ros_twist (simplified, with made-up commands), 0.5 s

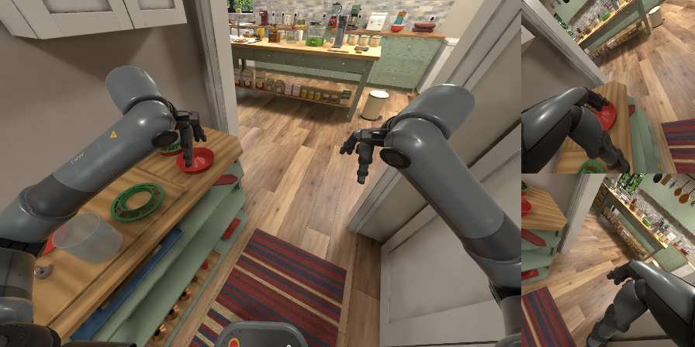R 502 -243 997, 0 0 -100, 100 0 0, 96, tips 17 -13 122, 29 106 123, 6 107 125, -18 107 121. L 538 209 1008, 0 0 -100, -100 0 0, 96, tips 17 13 122, 29 -106 123, 6 -107 125, -18 -107 121. Base. Head 2 45. Camera 126 3 1319, 71 2 -70, 3 -100 0

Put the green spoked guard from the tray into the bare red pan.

right_twist: {linear: {x: 0.000, y: 0.000, z: 0.000}, angular: {x: 0.00, y: 0.00, z: 0.00}}
right_gripper: {position: 0.096}
right_thumb: {thumb_x: 0.000, thumb_y: 0.000, thumb_z: 0.000}
right_index: {index_x: 0.000, index_y: 0.000, index_z: 0.000}
right_middle: {middle_x: 0.000, middle_y: 0.000, middle_z: 0.000}
right_ring: {ring_x: 0.000, ring_y: 0.000, ring_z: 0.000}
left_twist: {linear: {x: 0.000, y: 0.000, z: 0.000}, angular: {x: 0.00, y: 0.00, z: 0.00}}
left_gripper: {position: 0.096}
left_thumb: {thumb_x: 0.000, thumb_y: 0.000, thumb_z: 0.000}
left_index: {index_x: 0.000, index_y: 0.000, index_z: 0.000}
left_middle: {middle_x: 0.000, middle_y: 0.000, middle_z: 0.000}
left_ring: {ring_x: 0.000, ring_y: 0.000, ring_z: 0.000}
cmd_vel: {linear: {x: 0.224, y: 0.000}, angular: {z: 0.004}}
head: {pan: 0.00, tilt: 0.00}
